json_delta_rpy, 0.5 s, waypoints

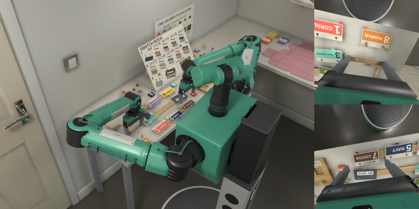R 397 -343 870, -1 0 -100, 9 100 0, 110. L 486 35 857, 0 -1 -100, 8 100 -1, 99. Base. Camera -286 839 2055, 45 -58 -68, -79 -61 0

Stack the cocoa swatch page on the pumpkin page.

{"right": {"position": {"x": 0.7, "y": 0.7, "z": -0.9}, "rotation": {"roll": 0.0, "pitch": 0.0, "yaw": 0.7}}, "left": {"position": {"x": -34.2, "y": 21.7, "z": 14.0}, "rotation": {"roll": 0.4, "pitch": 0.2, "yaw": -1.5}, "grip": 0.88}, "base": {"forward": 0.2, "left": 0.0, "turn_left": 0.0}}
